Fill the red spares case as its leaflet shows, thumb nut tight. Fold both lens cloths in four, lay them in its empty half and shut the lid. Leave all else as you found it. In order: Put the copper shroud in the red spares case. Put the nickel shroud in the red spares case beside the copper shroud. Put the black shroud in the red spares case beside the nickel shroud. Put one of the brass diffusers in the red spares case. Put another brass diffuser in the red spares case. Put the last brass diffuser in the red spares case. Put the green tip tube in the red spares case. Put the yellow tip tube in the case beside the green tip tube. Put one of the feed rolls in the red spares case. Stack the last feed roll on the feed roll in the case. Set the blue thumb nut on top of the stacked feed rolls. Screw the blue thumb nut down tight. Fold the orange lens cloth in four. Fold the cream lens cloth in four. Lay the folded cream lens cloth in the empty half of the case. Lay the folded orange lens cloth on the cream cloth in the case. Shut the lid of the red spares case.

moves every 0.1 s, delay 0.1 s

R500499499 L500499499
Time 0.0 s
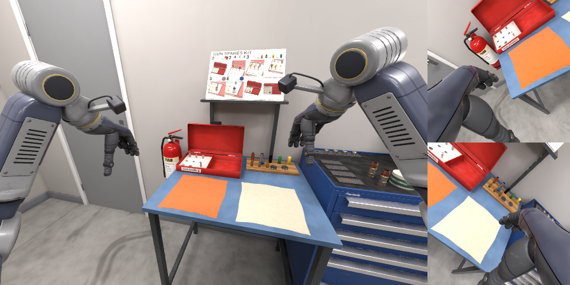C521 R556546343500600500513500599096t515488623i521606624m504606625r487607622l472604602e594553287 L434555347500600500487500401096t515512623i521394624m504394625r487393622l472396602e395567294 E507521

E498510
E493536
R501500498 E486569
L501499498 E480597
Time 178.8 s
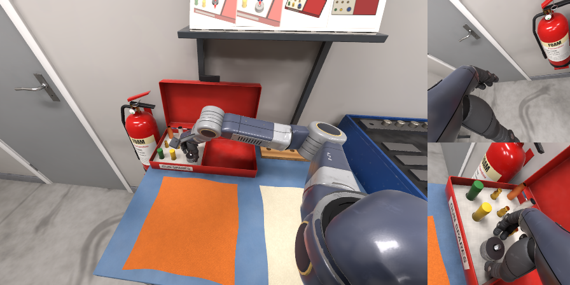C542 R476613352500600500437500578046t515516624i524577625m506577625r490540566l478539559e571573325 L379545297500600500541500409096t515512623i521394624m504394625r487393622l472396602e373557231 E476542

R500486499
R500487499
R501487500e497489502
R509486499
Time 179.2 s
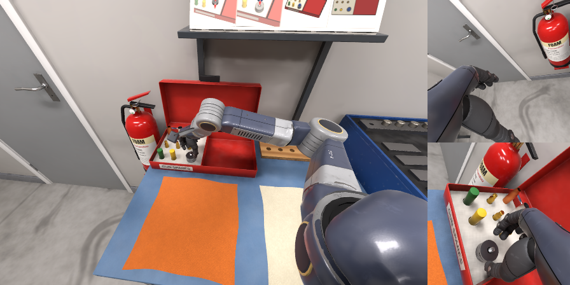C542 R476608352500600500437500578046t515516624i524577625m506577625r490540566l478539559e570571325 L379545297500600500541500409096t515512623i521394624m504394625r487393622l472396602e373557231 E476542

R523483499
R525485499
R514493499
hold
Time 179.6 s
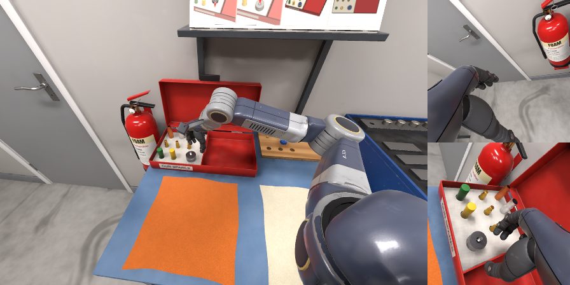C542 R483601352500600500437500578046t515516624i524577625m506577625r490540566l478539559e577568323 L379544297500600500541500409096t515512623i521394624m504394625r487393622l472396602e373556232 E476542

hold
hold
hold
R501499499
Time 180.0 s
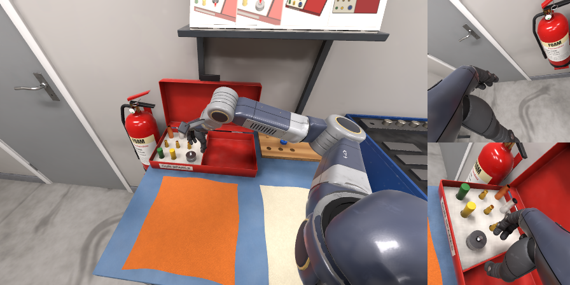C542 R483602352500600500437500578046t515516624i524577625m506577625r490540566l478539559e577568323 L379545297500600500541500409096t515512623i521394624m504394625r487393622l472396602e373556231 E476542

Rt500497501i499504501m500496498
Rt500489501i497514501m499480487
Rt500479500i495522500m499472472
Rt500478498i494521498m500473458
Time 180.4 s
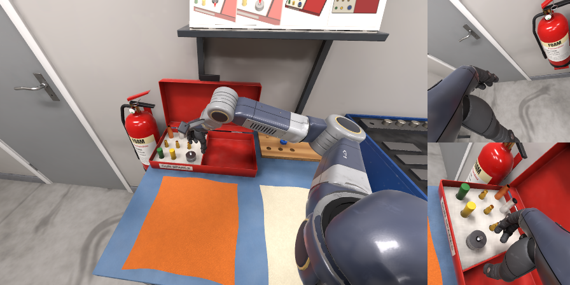C542 R483602352500600500437500578051t515509626i522587627m505563617r490540566l478539559e577568323 L379545297500600500541500409096t515512623i521394624m504394625r487393622l472396602e373556231 E476542

Rt500483497i494514497m501487465
Rm501496483
Rm500499494
Rm500500496
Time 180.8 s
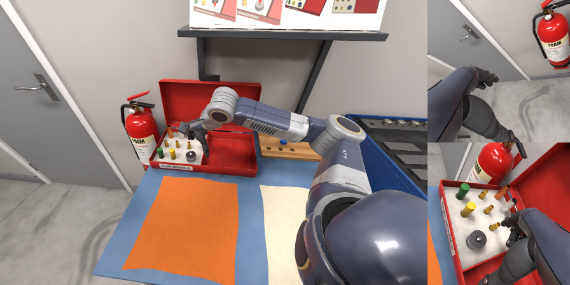C542 R483602352500600500437500578070t515489623i515605624m506544578r490540566l478539559e577568323 L379545297500600500541500409096t515512623i521394624m504394625r487393622l472396602e373556231 E476542

hold
hold
hold
hold
R517499500500503500500t500506502i500495502
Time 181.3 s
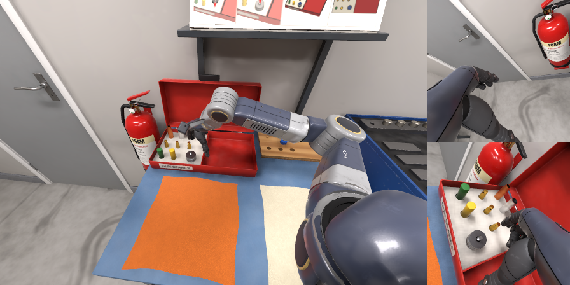C542 R483602352500600500437500578071t515488623i515605624m506544574r490540566l478539559e577568323 L379545297500600500541500409096t515512623i521394624m504394625r487393622l472396602e373556231 E476542

R534499501500505500500t500517502i500484502
R542499502500506500500t500517501i500484501e532503479
R541499502500506500500i500489500e530501478
R540499501500506500500t500510499i500491499e527503477
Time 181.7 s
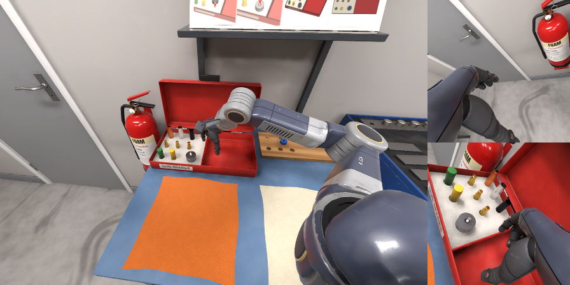C542 R499602353500600500444500583046t515505624i515588625m506544574r490540566l478539559e589569314 L379545297500600500541500409096t515512623i521394624m504394625r487393622l472396602e373557231 E476542

R539499501500505500500t500503500i500498500e524505476
R539499502500505500500t500508500i500494500m500500499r500500499e523505475
R540500502500506500500t500504500m500499500r499500500e523505473
R540500501500506499500t500504500i500495500
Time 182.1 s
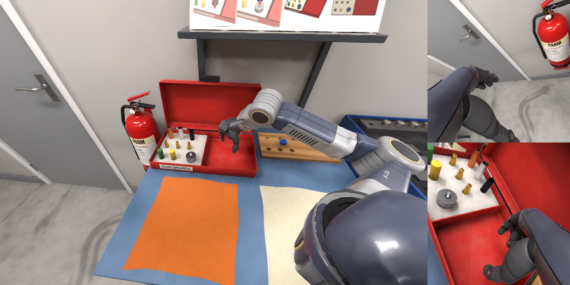C542 R516602354500600500452500588035t515513624i515582626m506544574r490540566l478539559e600572303 L378545297500600500541500409096t515512623i521394624m504394625r487393622l472396602e373557231 E476542

R540499501500506499500t500503500i500495500m500500501r500500501
R540499502500506500500t500503500i500495500m500501500r501500500
R540499502500506500500t500501500i500498500e515505473
R539499502500506500500t500503500i500496500e513502474
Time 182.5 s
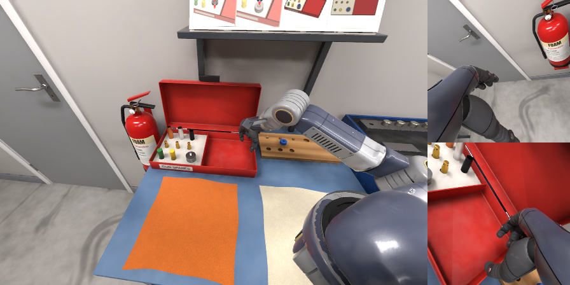C542 R532602355500600500459499591029t515516624i515577626m506544574r490540566l478539559e606574293 L378545297500600500541500409096t515512623i521394624m504394625r487393622l472396602e373557231 E476542

R539499503500506500500t500501500i500501500e510502476
R537501509500505500500i500501500
R535504516500504499500t500499500r499500500
R533505519500504499500
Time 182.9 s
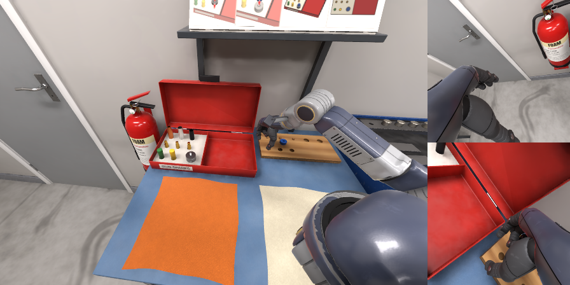C542 R548602359500600500466500594028t515517624i515577626m506544574r491540566l478539559e611576283 L378545297500600500541500409096t515512623i521394624m504394625r487393622l472396602e373557232 E476542

R532506519500504500500m500499500e501501496
R533505519500504500500
R534505519500504500500
R533505519500504500500
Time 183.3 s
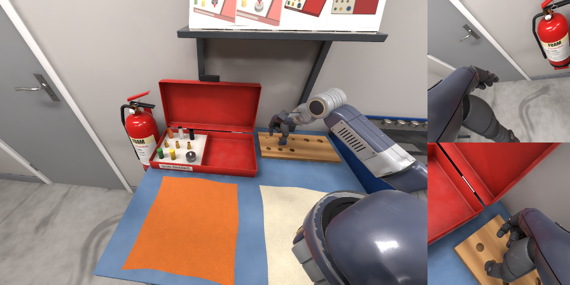C542 R562605367500600500472500596029t515516624i515577626m506543574r490540566l478539559e611577280 L378545297500600500541500409096t515512623i521394624m504394625r487393622l472396602e373557232 E476542

R531505519501504500500
R521506514e499500502
R511508507500501499500
R506508504
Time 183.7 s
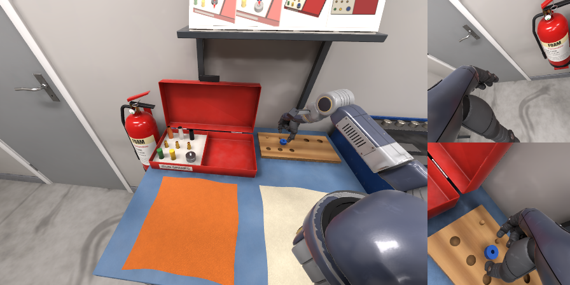C542 R574608375500600500476500597029t515516624i515577626m506543574r490540566l478539559e611579281 L378545297500600500541500409096t515512623i521394624m504394625r487393622l472396602e373557231 E476542

R505509504
R505509504
R505508504
R503504503
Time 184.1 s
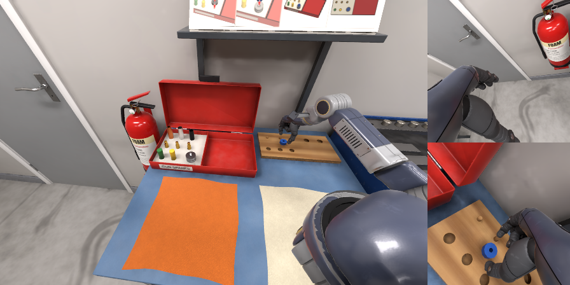C542 R576612377500600499476501597029t515516624i515577626m506543574r490540566l478539559e610581281 L378545297500600500541500409096t515512623i521394624m504394625r487393622l472396602e373557231 E476542

R501501500
hold
hold
hold
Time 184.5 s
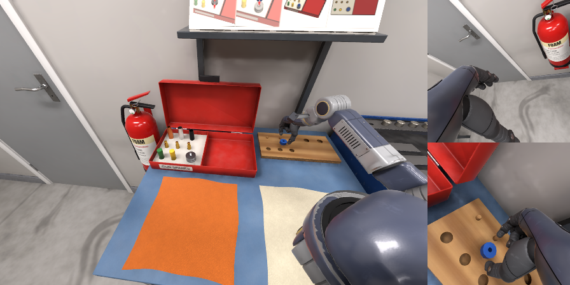C542 R577613377500600500476500597029t515516624i515577626m506543574r490540566l478539559e610581282 L378545297500600500541500409096t515512623i521394624m504394625r487393622l472396602e373557231 E476542

hold
R499499499
hold
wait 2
R500499499501494500500t500503500i500497500
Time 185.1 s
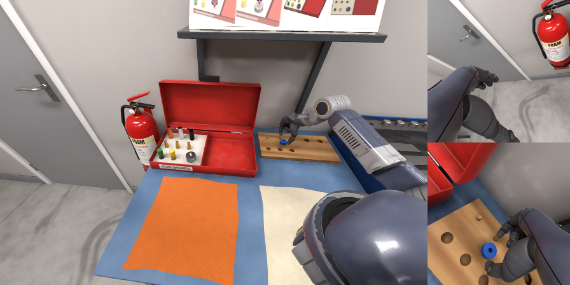C542 R576613377500600500476500597029t515516624i515577626m506543574r490540566l478539559e610581282 L378545297500600500541500409096t515512623i521394624m504394625r487393622l472396602e373557231 E476542

R500500499501488500500t501508499i501492499m500500499r500500499l501501499
R500501498500487500500t500503500i500497500m500501500r501500500l501500500
R500501498500486500500t500499500i500501500m500500501
R500500499500486501500i499503500m500500501r500500501l500500501
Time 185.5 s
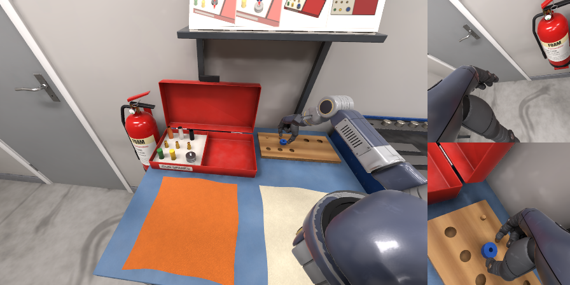C542 R576614377501600500458500591023t515520624i516574625m506544574r491540566l479539559e609583282 L378545297500600500541500409096t515512623i521394624m504394625r487393622l472396602e373557231 E476542

R500500499500486501500
R500501499500486500500
R500501499500486500500e498497507
R500500499500487500500
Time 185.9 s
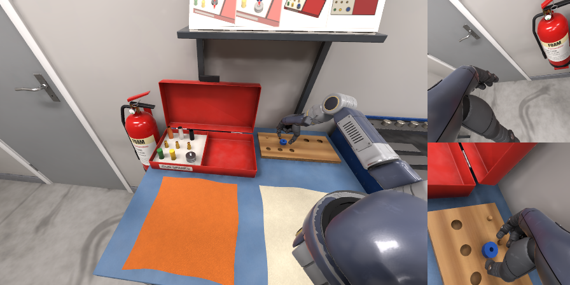C542 R576614377500600500440500580026t515518624i515575625m506543574r490540566l479539560e608583285 L378545297500600500541500409096t515512623i521394624m504394625r487393622l472396602e373557231 E476542

R500500498500487500500
R500500498500486500500
R500501499500487500500
R500502499500492500500
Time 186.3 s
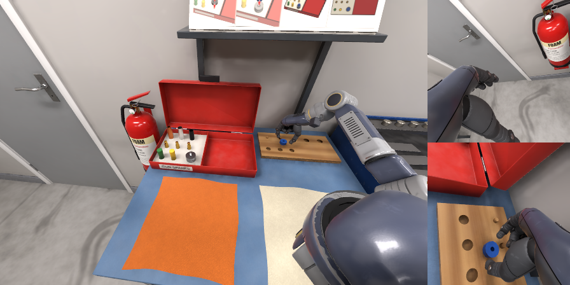C542 R576615377500600500426500568026t515518624i515575625m506543574r490540566l479539560e607583287 L378545297500600500541500409096t515512623i521394624m504394625r487393622l472396602e373557231 E476542

R500504499
R500505499
R500505499
R500505499
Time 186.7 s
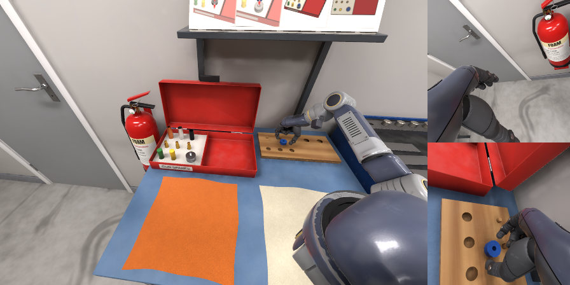C542 R576617377500600500423500564026t515518624i515575625m506543574r490540566l479539560e606584289 L378545297500600500541500409096t515512623i521394624m504394625r487393622l472396602e373557231 E476542

R500505499
hold
hold
hold
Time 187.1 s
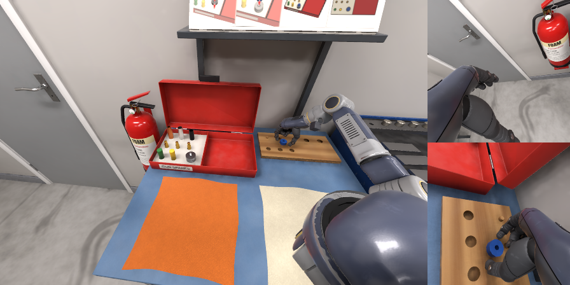C542 R576618377500600500424500564026t515518624i515575625m506543574r490540566l479539560e606585289 L378545297500600500541500409096t515512623i521394624m504394625r487393622l472396602e373557231 E476542

hold
R501500499t500504500i500497500
Rt500505500i500496500
Rt500505500i500496500
Rt500504500i500496500
Rt500503500i500496500
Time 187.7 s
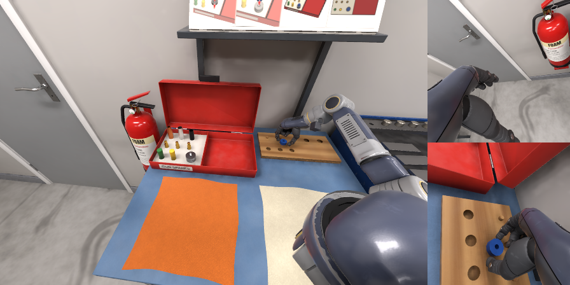C542 R577619377500600500424500564017t515524624i515570625m506543574r490540566l479539560e606585288 L378545297500600500541500409096t515512623i521394624m504394625r487393622l472396602e373557231 E476542

Rt500503500i500496500
Rt500503500i500496500
Rt500504500i500496500
Rt500502500i500498500
Rt501506498i501494498m500500498r500500498l500500498
Rt501507498i501492498m500500497r500500497l501500497
Rt501509498i501491498m500500497
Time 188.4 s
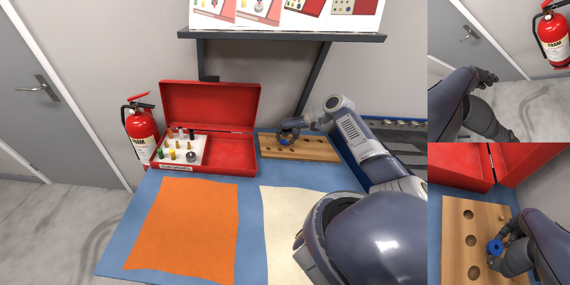C542 R577619377500600500424500564014t515526624i516567625m506543573r490540565l479539558e606585288 L378545297500600500541500409096t515512623i521394624m504394625r487393622l472396602e373557231 E476542

Rm500500497r500500497l501501497
Rm500500497r500500497
Rm500500497l500500498
Rm500500497r500500497l500500498
Rt500507499i501493499m500500497l500500498
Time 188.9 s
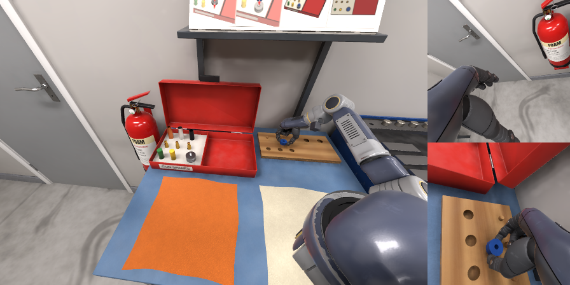C542 R577619377500600500424500564013t515527624i515567625m506543569r490540561l479540555e606585288 L378545297500600500541500409096t515512623i521394624m504394625r487393622l472396602e373557231 E476542

Rt500504499i500495499m500500497r500501497l500501498
Rt500503499i500496499m500501499r500501499l500501500
Rm500501501r500501500
R500497499t500504499r500501501l500500502
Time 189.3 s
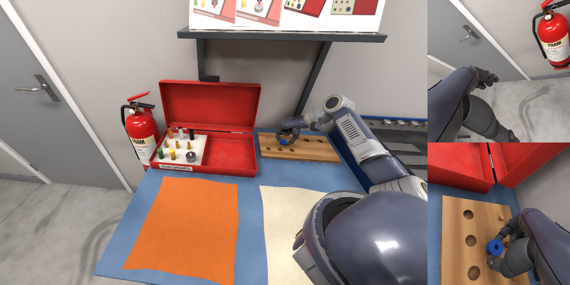C542 R577619377500600500424500564014t515526624i515567625m506544566r490541558l478541553e606585288 L378545297500600500541500409096t515512623i521394624m504394625r487393622l472396602e373557231 E476542

R500494499
R499493499
R499494499
R500494499
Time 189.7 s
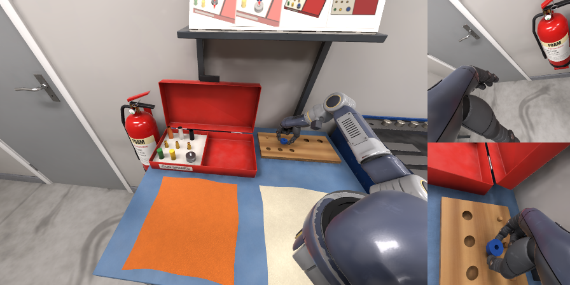C542 R577617377500600500424500565015t515526624i515567625m506544567r490542559l478541554e606584289 L378545297500600500541500409096t515512623i521394624m504394625r487393622l472396602e373557231 E476542

R500494499m500500501r500499501
hold
hold
R500499499
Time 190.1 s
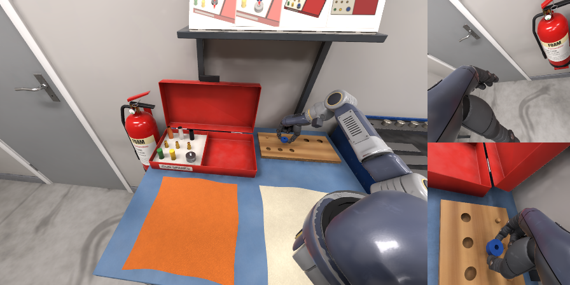C542 R577615377500600500424500564015t515526624i515567625m506544567r490541560l478541555e606584289 L378545297500600500541500409096t515512623i521394624m504394625r487393622l472396602e373557231 E476542

hold
R499497498
R493491495e503494498
R486484492
R482480491
R481480489500501500500
